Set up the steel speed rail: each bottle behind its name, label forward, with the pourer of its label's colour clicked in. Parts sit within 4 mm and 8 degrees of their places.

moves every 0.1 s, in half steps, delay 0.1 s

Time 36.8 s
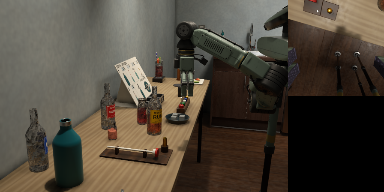C515 R540576545500600500500500600120e613557513

hold
R500494500
R500482500e500482500
R500464500e500464500
R500450500e500452500
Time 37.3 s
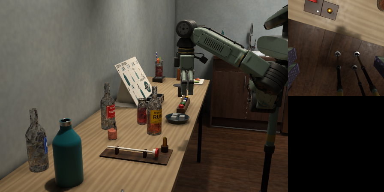C515 R540573545500600500500500600120e613556513

R500446500e499450502
R500450500e499452502
R500454500e500454500
R500468500e502462496
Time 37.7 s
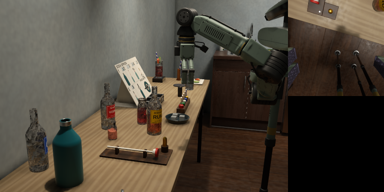C515 R540561545500600500500500600120e613543514

Re502478496
R500498500
hold
hold
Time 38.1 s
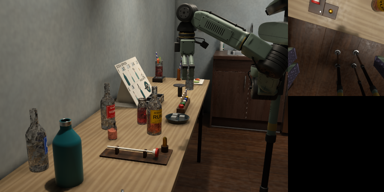C515 R540560545500600500500500600120e613540513

hold
hold
B501502500
B502505499
B504508497
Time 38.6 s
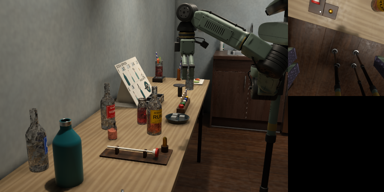C515 R540559545500600500500500600120e613540513

B506512496
B508515496
B509519495
B510522494
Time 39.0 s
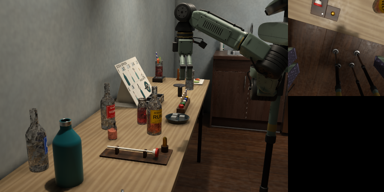C515 R537559542500600500501500600120e610540509

B512525492
B514528492
B515530491
B516533491
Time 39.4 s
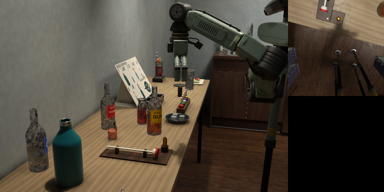C515 R531559536500600500503500600120e604540501

B517535489
B519537489
B520540488
B521542488
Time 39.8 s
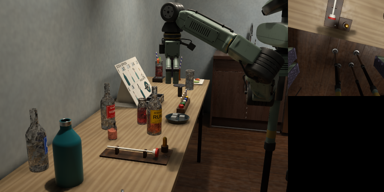C515 R523559526500600500506500600120e594540490

B521543488
B522544487
B522545487
B523547486
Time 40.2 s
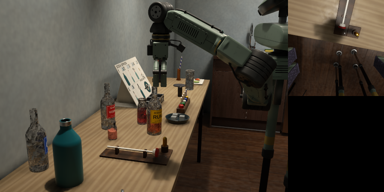C515 R512559515500600500509500600120e582540476

B524548486
B524548486
B523547486
B523547486
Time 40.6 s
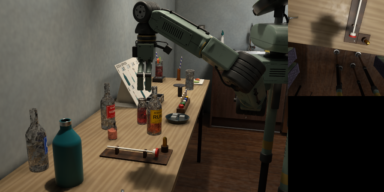C515 R499560502500600500513500599120e567540461

B524548486
B523547487
B523545487
B522543487
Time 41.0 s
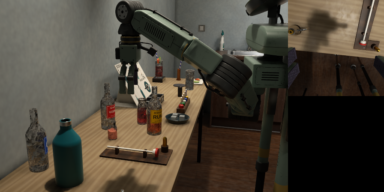C515 R486560491500600500517500599120e553540447

B521543487
B520542488
B519539489
B519537489
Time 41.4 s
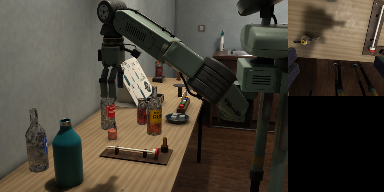C515 R472559480500600500521500598120e536540432

B517534490
B515532491
B514530491
B513526492
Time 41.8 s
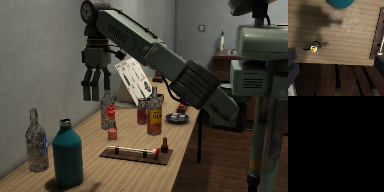C515 R463559473500600500524500597120e527540425

B512523493
B510520494
B508517495
B507514496
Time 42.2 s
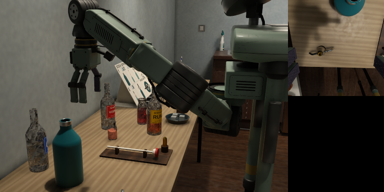C515 R456559468500600500526500597120e519540418

B505511497
B504507498
B502504499
hold
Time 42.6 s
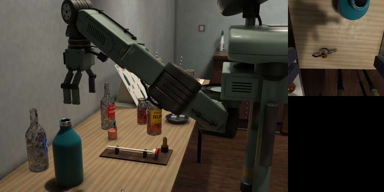C515 R453559466500600500527500596120e515540415

hold
hold
R488510519500498500460
R473520540500496500460
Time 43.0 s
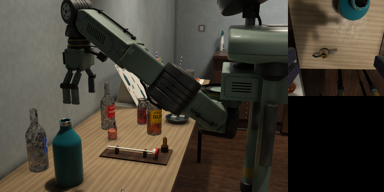C515 R452560467500600500526500597120e514540416

R453532566500492500460
R440536586500486500460e439496554
R431532602500482500460e430492572
R429524605499482502460e430492581
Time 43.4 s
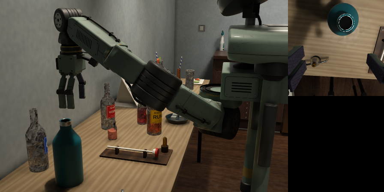C515 R442566480501600500519500598097e505540422

R429514605501484503460e432494591
R431508600501484503467e439496594
R443502581501488503500e451498583
R458500561501492503500e467498564
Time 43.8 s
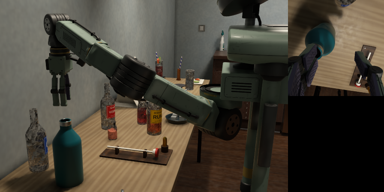C515 R427569503501600500507500600056e489539445

R477500531
R492500512
hold
hold
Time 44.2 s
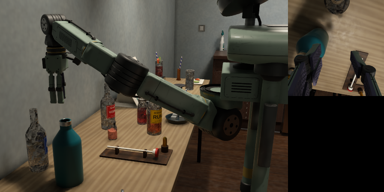C515 R424569507500600500506500600050e487539449

R479510501500500500500
R456524502
R432540506
R420552507
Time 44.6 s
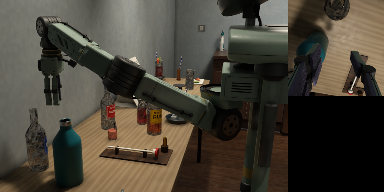C515 R418572507500600500505500600050e485541452

R419560506e466534554
R426564505e472532551
R440556503
R459544502
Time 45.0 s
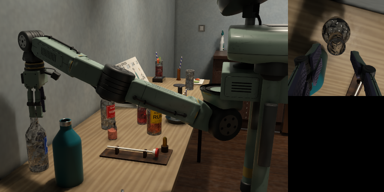C515 R401585509501600500506500600050e476550466

R479522501
hold
hold
R498500499500500500460
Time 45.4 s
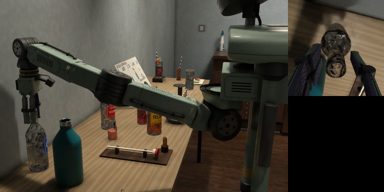C515 R399588509500600500506500600050e475551467

R498500499500500500460
R500500500500500500460
R501500498500500500460
R500500500500500500464
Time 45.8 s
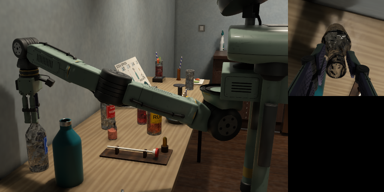C515 R399588509500600500506500600032e475551468

R500500500
hold
hold
hold
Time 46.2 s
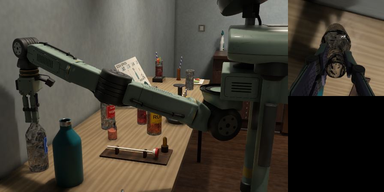C515 R399588509500600500506500600026e475551468

hold
hold
hold
R500480500
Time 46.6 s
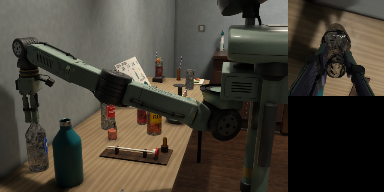C515 R399588509500600500506500600026e475551467

R500456500
R502420501
R508396502
R521392506
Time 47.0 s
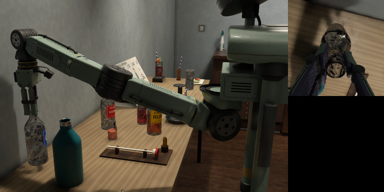C515 R399578508501600500506500600026e476549472

R536406509
R558432509e526460457
R579450513e532462420
R603472514500500500500e536468397
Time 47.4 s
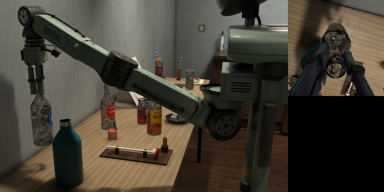C515 R408562511500600500506500600026e479540475

R619486518e539476401
R630494517e545478406
R639496514e546480418
R643498510e535498426
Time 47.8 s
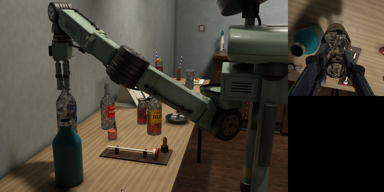C515 R435560514499600500506500600026e490533450

R640496506e527508438
R640496503e530504446
R639496501e538492452
R638496498e540488456
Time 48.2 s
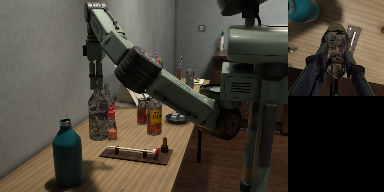C515 R460560515499600500506500600026e495534441

R642496498
R643496496499502497500e517508471
R638496494e512510477
R630496492
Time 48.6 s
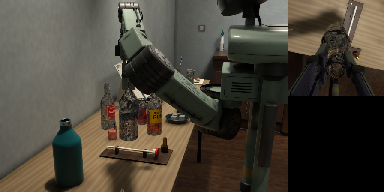C515 R492560514499600500507500600026e502534432

R616496492
R592496495
R562496498e501498498
R535496498e492504503
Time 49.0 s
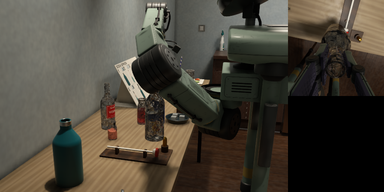C515 R511560513499600500506501600026e506532429

hold
hold
hold
hold
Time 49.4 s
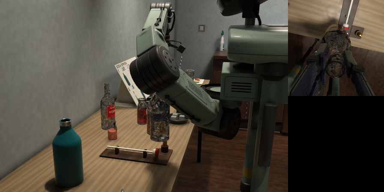C515 R513560513500600500507500600026e505532429

B500497500
B500494500
B499490500
B499486500
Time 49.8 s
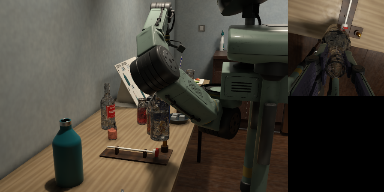C515 R513560514500600500506500600026e505533430

B499482500
B499479500
B498476500
B498473500
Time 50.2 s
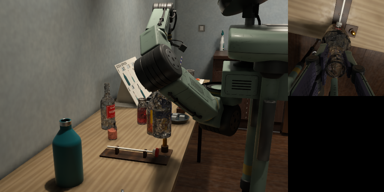C515 R516560521500600500506500600026e507533437

B498469500
B498467500
B498465500
B498463500
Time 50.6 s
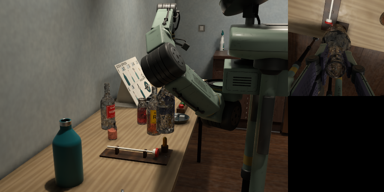C515 R520560533500600500506500600026e511533448

B497460501
B497458501
B497456500
B497455500
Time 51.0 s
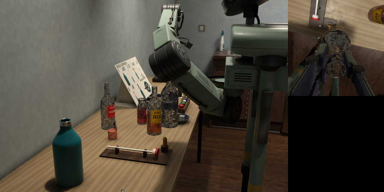C515 R525560549500600500506500600026e517533463

B497455500
B497454500
B497453500
B497452500
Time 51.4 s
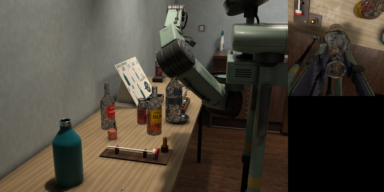C515 R531560567500600500506500600026e523533481

B497452500
B497453500
B497453501
B497454501
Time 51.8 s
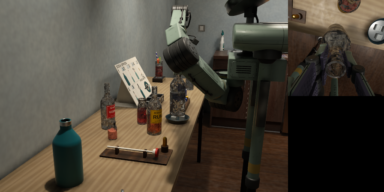C515 R538560585500600500506500600026e529533500

B497455500
B497457500
B497459500
B497460500
